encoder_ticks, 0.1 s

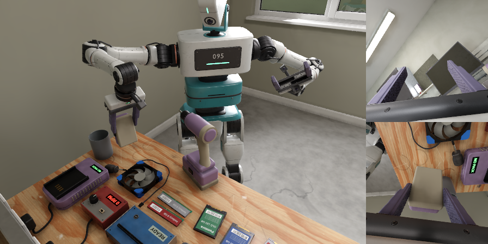R joints 121 60 -115 97 -75 113 4, 378 -407 160, -32 -21 -93, 50 -87 2, 76. L joints -23 65 1 141 -111 -31 -50, 412 194 337, 65 -50 57, -22 -84 -49, 100. Torso joints 384. Camera 1210 -236 693, -84 5 -54, 9 99 -4
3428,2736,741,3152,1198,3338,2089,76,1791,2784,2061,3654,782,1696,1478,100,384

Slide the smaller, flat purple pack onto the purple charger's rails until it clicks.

3505,2776,723,3147,1223,3328,2124,66,1789,2785,2061,3653,781,1695,1479,100,385
